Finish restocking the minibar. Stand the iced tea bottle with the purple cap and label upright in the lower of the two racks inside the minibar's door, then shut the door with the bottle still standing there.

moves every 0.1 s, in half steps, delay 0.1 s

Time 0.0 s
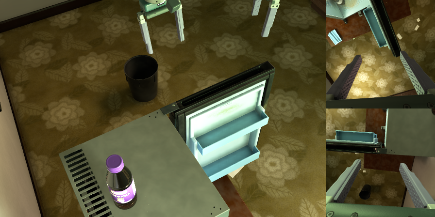C552 R492679443509599491410505456080e437631471 L556682463491600499484500599080e606627497

hold
L499506491498498504500
L497516476497494509500
L496530464495488518500
L497544459492484524500
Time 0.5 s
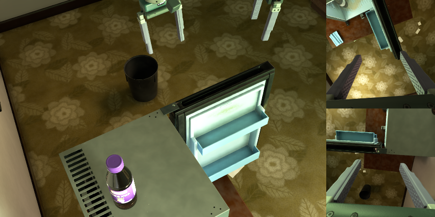C552 R492679443509599491410505456080e437631471 L556684460487599497481500598080e606629497

L501560468491484527500
L505576490490484525500
L509588513489484524500
L511594531491484523500
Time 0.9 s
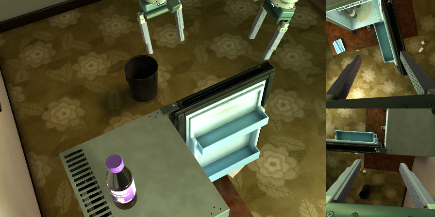C552 R492679443509599491410505456080e437631471 L556698455469594488469502595080e611640502

L511590543494488520500
L513590553495490518500e533550569
L513586558494490513500e528540570
L513584561494492513500
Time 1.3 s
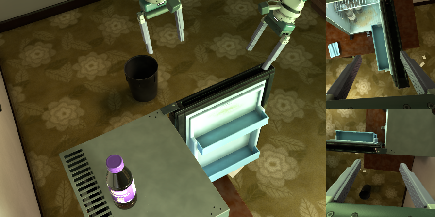C552 R492679442509599491410505456080e437631471 L558715463459589481461501592080e619653516

L513584561496492512500
L513582561496492512500
L510580553497494509500
L508578538497496507500
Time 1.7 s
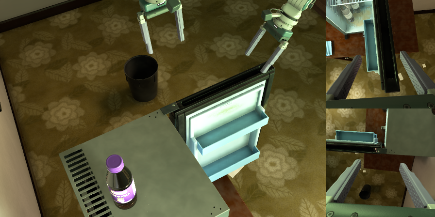C552 R492679443509599491410505456080e437631471 L562736478451584475455500589080e623661530

L504572521499496506500
L504568509e479524492
L501558502500500500500e478520484
L502544499
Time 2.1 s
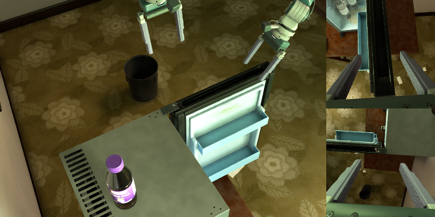C552 R492679443509599491410504456080e437631471 L562749482449582473453500588080e619667534

L500528500
hold
L502502499
hold
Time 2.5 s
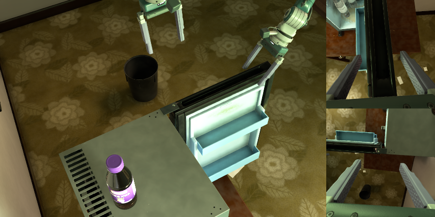C552 R492679443509599491410505456080e437631471 L562756482449582473453500588080e616669532

L500500500500500500482
L498500504500498500500
L495500510500496500500
L488500522500492500500
L479500535500488500500
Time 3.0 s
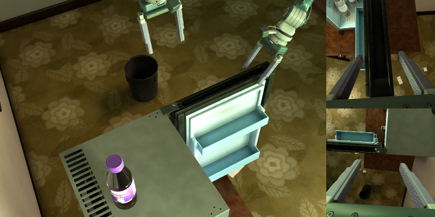C552 R492679442509599491410505456080e437631471 L562756483450582472451500587070e616669533

L470500545500484500500
L468500547500480500500e476532582
L463500550500476500500e461536594
L462500548500476500500e447532596
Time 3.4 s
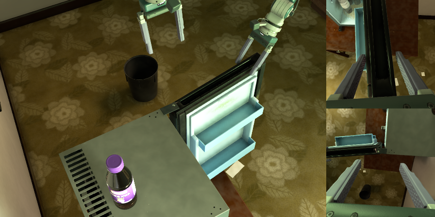C552 R492679442509599491410505456080e437631471 L557756491453582467442500582062e614674545

L458500546500478500500e437526590
L458500546500478500500e428518589
L455502545498476501500e417510586
L454502544500476500500e405502582
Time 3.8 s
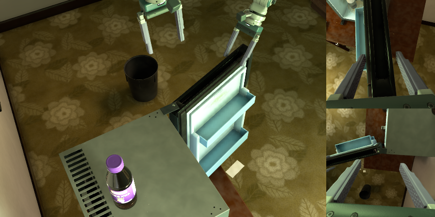C552 R492679443509599491410505456080e437631471 L548755501460582459429500570062e601680565

L452500543501476502500e397492573
L451500538501478502500e393484564
L453502535500480500500e398476549
L459502529500482500500e408474535
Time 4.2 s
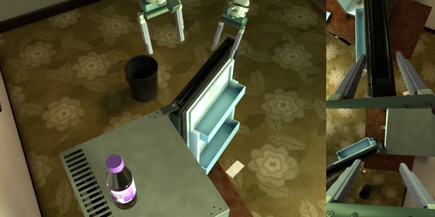C552 R492679443509599491410505456080e437631471 L538756511468582452416500555062e580678581

L463500524500486500500e418472524
L469500518500488500500e429474515
L473500513500490500500e441476507
L477500512500490500500
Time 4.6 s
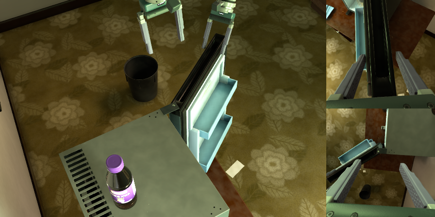C552 R492679443509599491410505456080e437631471 L530756515474582449411500546062e563672587

L480498510500492500500
L482498509501494502500
L487500506500494500500
L492502505e473488496
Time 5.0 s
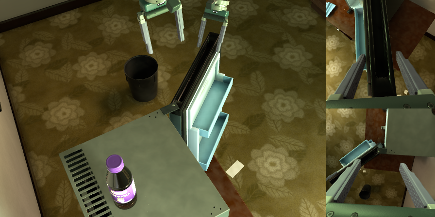C552 R492679442509599491410505456080e437631471 L527756517476582447409500541062e555669587

L495500503500498500500e482490497
Le492496498
hold
hold
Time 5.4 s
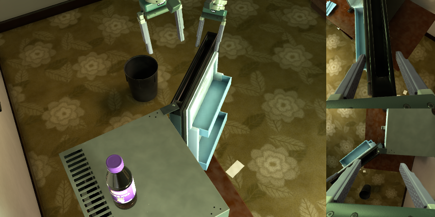C552 R492679443509599491410505456080e437631471 L526756518477582447408500539062e551667587

L499488498500500500518
L499472498
L500454500500498500500
L502440499
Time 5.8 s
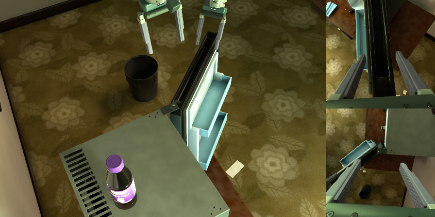C552 R492679443509599491410505456080e437631471 L526752518477582447408500539062e550665588

L501440497e493466523
L499450498
L500472500
L500492500500500500500
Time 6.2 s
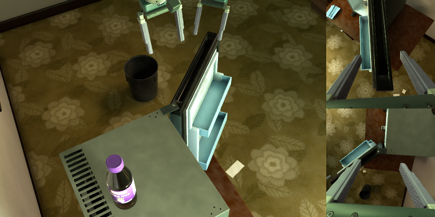C552 R492679443509599491410505456080e437631471 L526740518478582447408500538080e548658592

hold
hold
R495506477494506499500 L500500500
R490512454487510499500
R484518430480516499500
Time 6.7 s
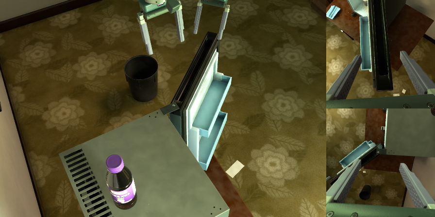C552 R492680441510599489409504458080e437631471 L526740518478582447408500538080e548657593

R479520411476522499500
R473524403473524498500
R471524400470524498500
R467524400470524498500
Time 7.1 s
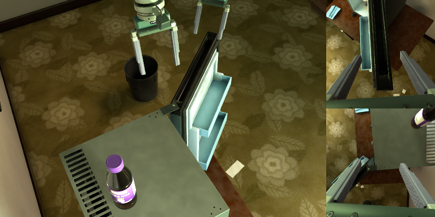C552 R488684423508596473404499471080e437632471 L526740518478582447408500538080e548657593

R462522401470524498500
R458522401470524498500
R455522403468524499500
R451522405468526499500
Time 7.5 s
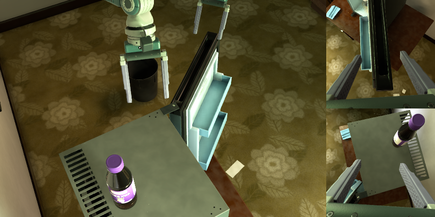C552 R481688405503589455401497486080e439636470 L526740518478582447408500538080e548657593

R448522408470524498500
R445522407470524498500
R445520414472524497500
R455516429476520499500
